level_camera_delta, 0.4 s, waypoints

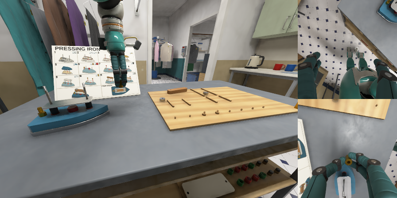R -102 80 349, 2 100 -2, 38 -3 -92, 5, tips 0 -11 145, 12 10 147, -12 10 146. L -277 -97 -71, 0 100 0, 62 0 78, 126, tips 0 75 145, 12 -74 147, -12 -74 147. Base. Head -52 23. Camera 211, 0 39 92, 100 0 0

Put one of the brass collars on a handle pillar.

R383466470499500499495t500508497i500492497m500494498 L500500500 B500500500 E501500
